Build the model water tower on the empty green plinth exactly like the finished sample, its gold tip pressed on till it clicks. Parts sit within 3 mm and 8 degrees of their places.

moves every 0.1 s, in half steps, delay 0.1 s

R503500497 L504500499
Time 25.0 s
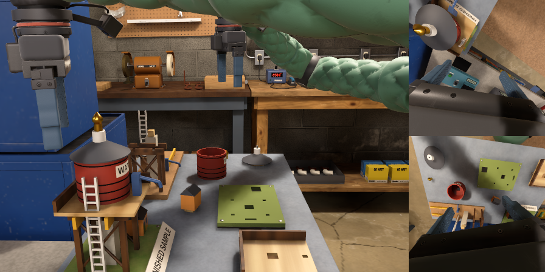C515 R512535492500600500528500404110e590536575 L447536370500600500528500404110e541498286

B495502500
B483506500
B469510500
R513494500 B457514501
B450515502
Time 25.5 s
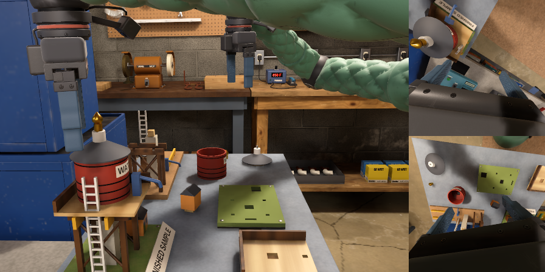C515 R525535492500600500528500404110e603536574 L460537370501600500528500404110e554497284

B451515502
B459513500
L489514499 B470510499
B487505499
hold
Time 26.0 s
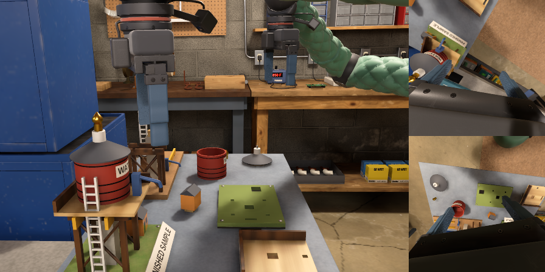C515 R545535491500600500528500404110e621535574 L480536369500600500528500404110e573498285

hold
hold
hold
R494512489500492500500 L512494498
R468534480500484500460 L504502499
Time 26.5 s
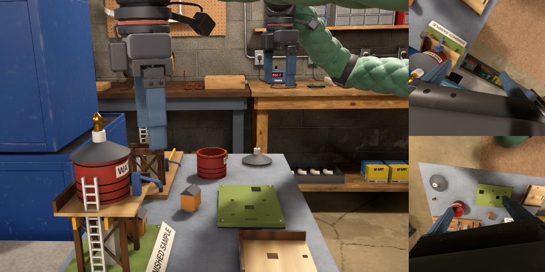C515 R543536490500600500530500405110e621535573 L480536369500600500528500404110e573498284

R443556469500474500460
R431566461501468502460
R427572459501466502472
R430570459498464501500
R430568459498464501500
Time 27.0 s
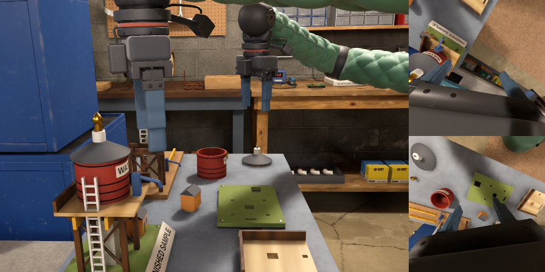C515 R525553481501600500556500417070e610527569 L479537369500600500528500404110e573498284

R429570457500464503500e439442467
R426572457500464503500
R426570457500464503500
R426572457500464503500e426440447
R426572457500464503500e422438440
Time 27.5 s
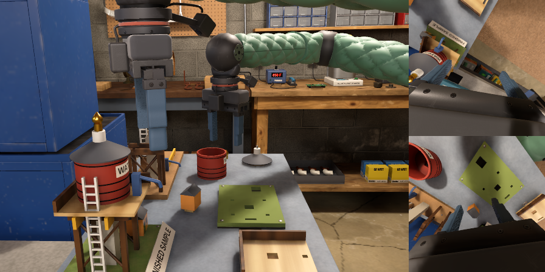C515 R504573470500600500580500440066e594513559 L479537369500600500528500404110e573498284

R427570459500464503500e421434433
R433566462498466501500e422448430
R445552468498474501500e431460435
R461538478500482503500e447466445
R483516488500490503500e469478466
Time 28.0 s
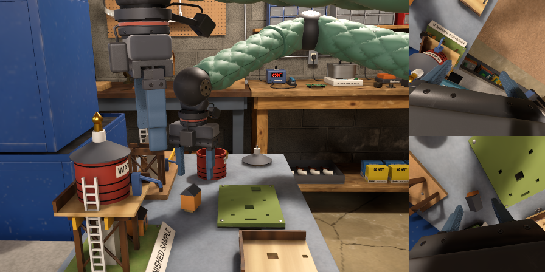C515 R488589462500600500593500463066e578500545 L479537369500600500528500404110e573498285

hold
hold
hold
hold
hold
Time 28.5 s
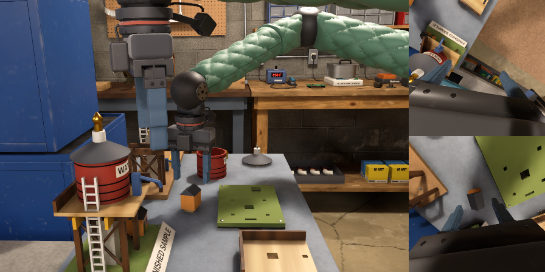C515 R487589461500600500594500465066e577499544 L479537369500600500528500404110e573498284

hold
R504498499
hold
hold
hold
R502516499
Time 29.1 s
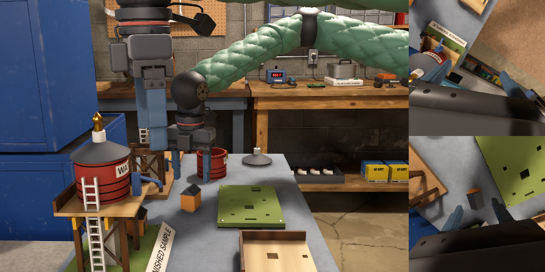C515 R487589461499600500594500465066e578499544 L479537369500600500528500404110e573498284

R500534497
R499542498e474494475
R500540500e473484470
R502530499e478488477
R504524499
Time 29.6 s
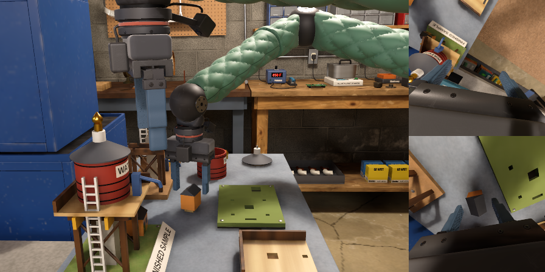C515 R487598461500600500594500465066e575497541 L479537369500600500528500404110e573497284

R504512499
hold
hold
R502500499500500500460
R502500499500500500460
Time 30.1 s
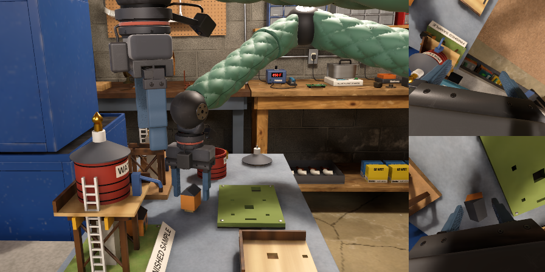C515 R487600461500600500594500465066e574497541 L479537369500600500528500404110e573498284

R502500499500500500460
R503498500501500502460
R504498499501500502461
R504498499500500500500
hold
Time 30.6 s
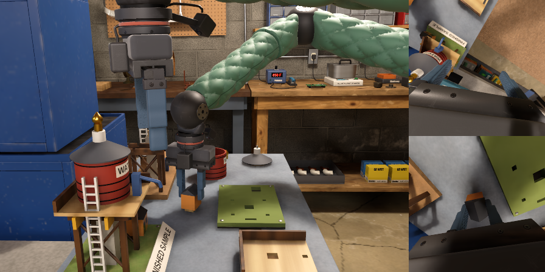C515 R487600461499600500594501465038e574497541 L479537369500600500528500404110e573498284

R502500499
R502500499
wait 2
R506476501500506500500
R510456502500514500500
R522462508500536500500
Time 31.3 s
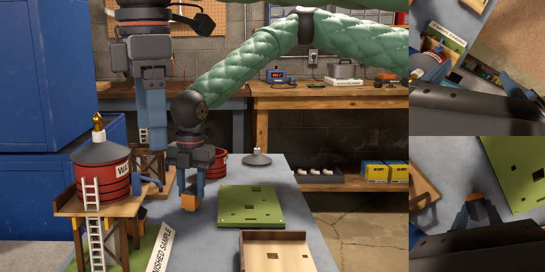C515 R487597461499600500593500462038e576496542 L479537369500600500528500404110e573497284

R534480516500558500500
R539492519500570500500
R539496519500572500500
R541500518500572500500e520508518
R540498517500570500500e517516517
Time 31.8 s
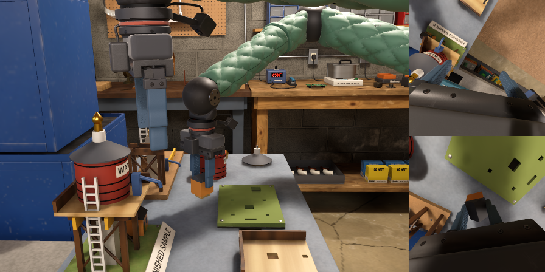C515 R496593466499600500558501418038e585497549 L479537369500600500528500404110e573498284

R541498518499570498500
R539498519499570498500
R539498519500572500500
R541498518500572500500
R541500518500572500500
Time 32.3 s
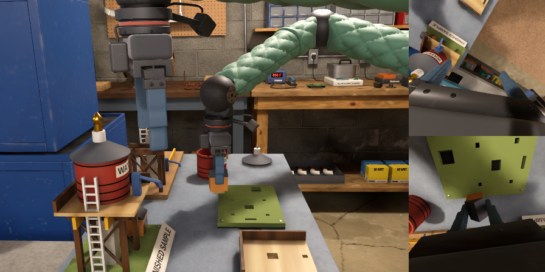C515 R506592471499600500495500400038e594502557 L479537369500600500528500404110e573498284

R541498518500572500500e524524519
R539498519500572500500e525530521
R541500518500572500500e526534522
R541498518499572498500e528536521
R541498518499572498500e526544520
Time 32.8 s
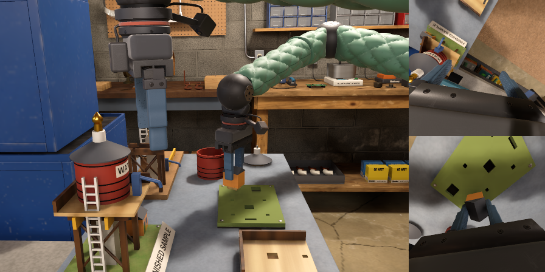C515 R516592476499600500434499425038e605513565 L479537369500600500528500404110e573498284

R541498518500572500500
R539500519500572500500
R539504519500572500500
R538506518502566499500
R531512513502554499500
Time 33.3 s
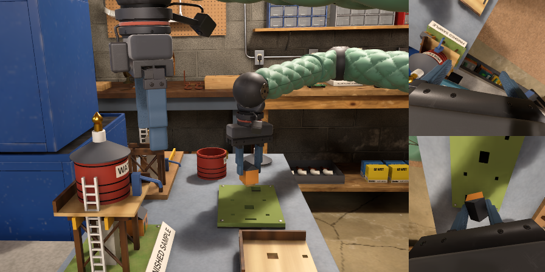C515 R526592481499600500402499482038e616537572 L479537369500600500528500404110e573498284

R523516509500538500500
R514510504500520500500
hold
hold
hold
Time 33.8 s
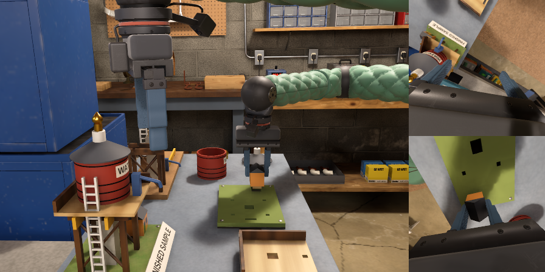C515 R530595482500600500400500506038e619544572 L479537369500600500528500404110e573498284

hold
hold
hold
R504500502
hold
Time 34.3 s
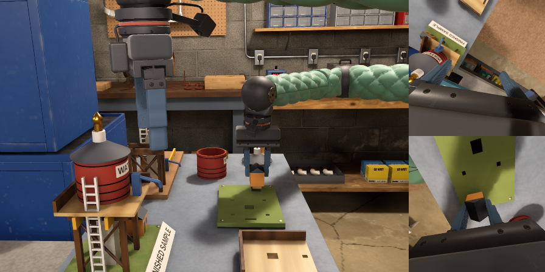C515 R530595483500600500400500506038e619545572 L479537369500600500528500404110e573498284

hold
hold
R503506500
R503514500
R503518500
R502518499
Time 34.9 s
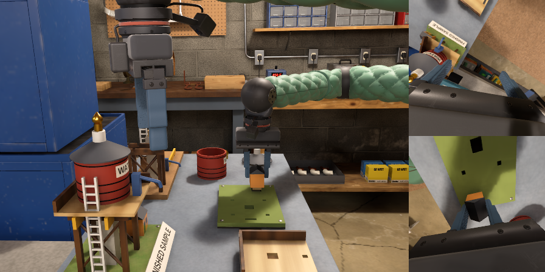C515 R530597483500600500400500506039e619545572 L479537369500600500528500404110e573498284

R504514499
hold
hold
hold
R504500499500500500523
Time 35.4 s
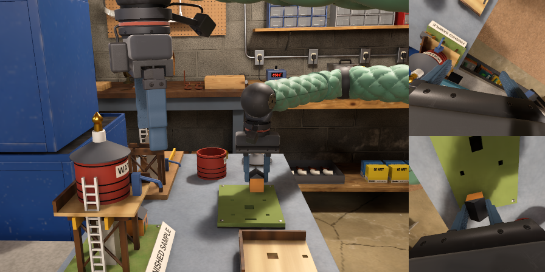C515 R529599483499600500400499506038e619545572 L479537369500600500528500404110e573498284

hold
hold
hold
hold
hold
R503474500
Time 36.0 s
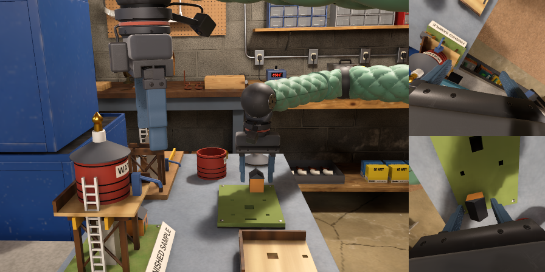C515 R530599483500600500400500506061e619545572 L479537369500600500528500404110e573498284

R503444500
R494416499500494500500
R480406498500484500468
R452424498501468502500e456364484
R428456497501454502500e445340470
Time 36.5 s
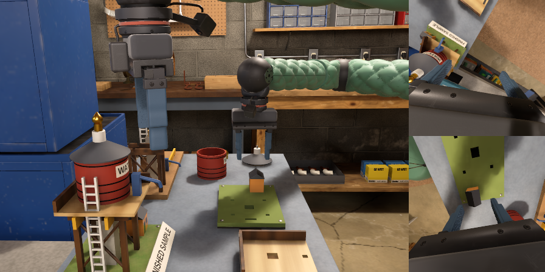C515 R524580483499600500400499493043e615532571 L479537369500600500528500404110e573498284

R408470498500442500500e431338453
R399472497500436500500e426356442
R392470498500432500500e423376434
R394470497501432502500e420408431
R395470498501434502500
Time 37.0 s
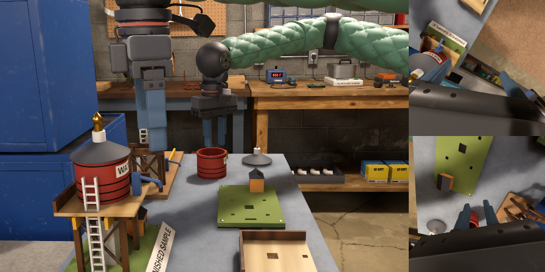C515 R496572482500600500421500439029e597498558 L479537369500600500528500404110e573498285

R395470498500434503500
R394470497498432501500
R395472498500432500500
R395484498501432502500
R401504499501436502500
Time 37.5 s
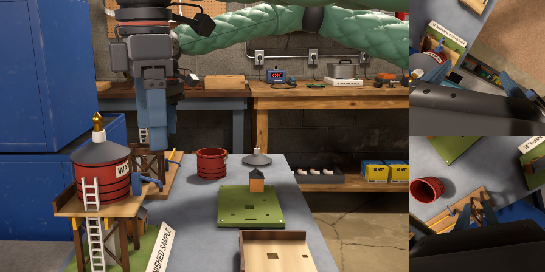C515 R467565482500600500472500404029e579487540 L479537369500600500528500404110e573498284

R425530500501452502500
R464558501500476503500
R493562504500492503500
R504544505
R506524501
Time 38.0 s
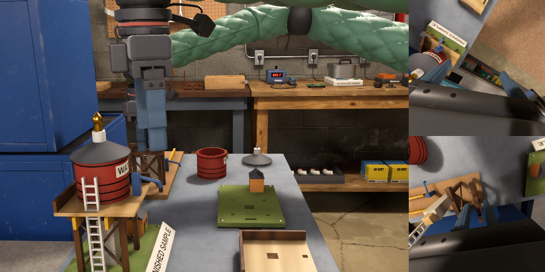C515 R456576482499600500495500400029e570491533 L479537369500600500528500404110e573497284

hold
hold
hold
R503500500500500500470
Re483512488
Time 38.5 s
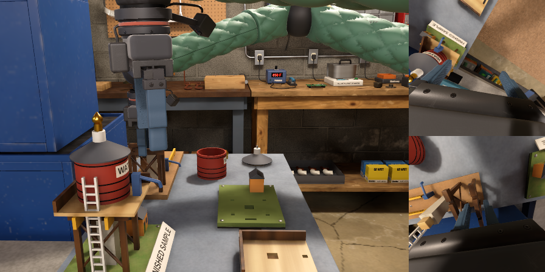C515 R456578482499600500495500400029e570491533 L479537369500600500528500404110e573498284

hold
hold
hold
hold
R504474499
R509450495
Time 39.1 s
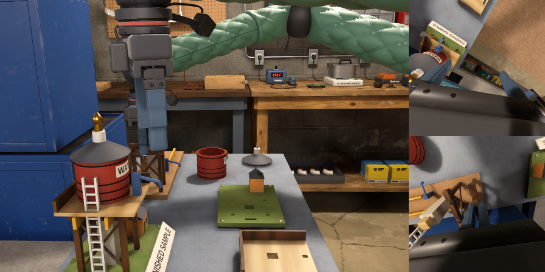C515 R456576482499600500495500400009e570491534 L479537369500600500528500404110e573497284

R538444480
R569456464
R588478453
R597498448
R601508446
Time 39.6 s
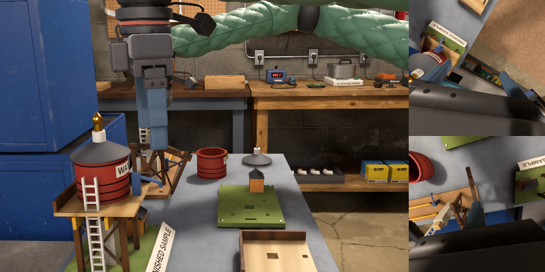C515 R473567472498600500495500400000e579488541 L479537369500600500528500404110e573497284

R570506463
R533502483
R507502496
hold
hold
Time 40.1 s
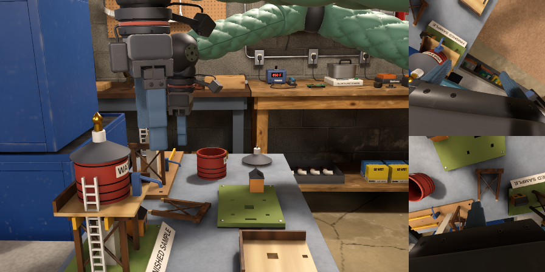C515 R482568468499600500495500400000e582488543 L479537369500600500528500404110e573498284

hold
hold
R505514493502502509500
R505530488503504516540
R506546482503508526540
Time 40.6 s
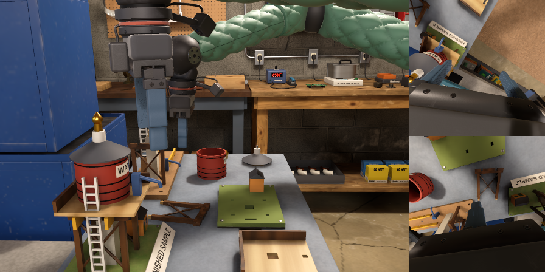C515 R482571466493600501493501400000e583489544 L479537369500600500528500404110e573498284

R507556476505510532540
R508562472505510535540
R508560472505510535540e484512493
R510564474505510537540
R510560474505510537540
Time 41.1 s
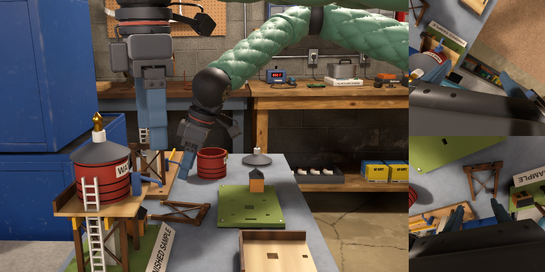C515 R484588460463593508483502401081e582491545 L479537369500600500528500404110e573498284

R510560474505510535529
R510556474504510533500
R508544481503508526500
R507528486502506519500
R504512492502502512500
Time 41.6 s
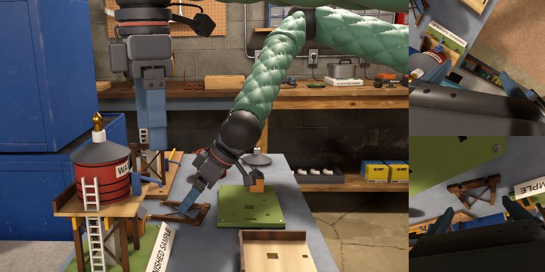C515 R485601454442580515475500403110e575495540 L479537369500600500528500404110e573498285

R503504497
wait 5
R502500499
hold
hold
R502510499
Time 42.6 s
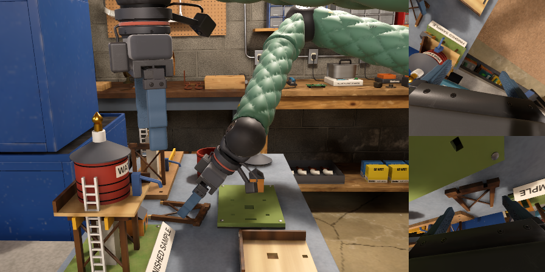C515 R485601454440578515475500403110e574495540 L479537369500600500528500404110e573498284

R503520500
R503524500
R503522500
hold
R502502499
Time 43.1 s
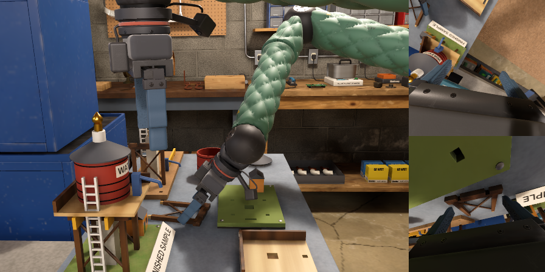C515 R485606454440578515475500403110e572497539 L479537369500600500528500404110e573498284

R503500497500500500460
R504500499500500500460
R503500500500500500460
R502500499500500500490
R502500499500500500490
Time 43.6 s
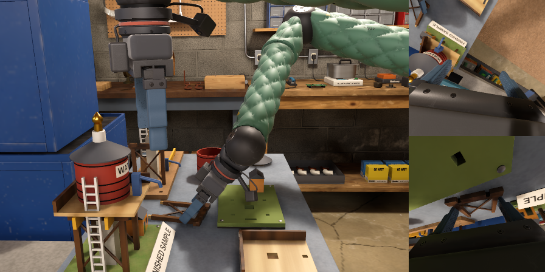C515 R485606454440579515475500403089e572497539 L479537369500600500528500404110e573497284

R502500499500500500490
hold
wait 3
R507480499496504498500
R514460499488508492500
R529448497475520482500
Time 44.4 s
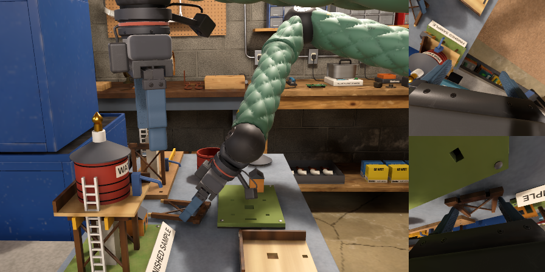C515 R486602454443581514472497404089e575496541 L479537369500600500528500404110e573497285

R542450494462532472500
R548450492454536466500e541520541
R549448491451536463500e543530543
R548450489452536464500e540532539
R550448488454536466500e538536536
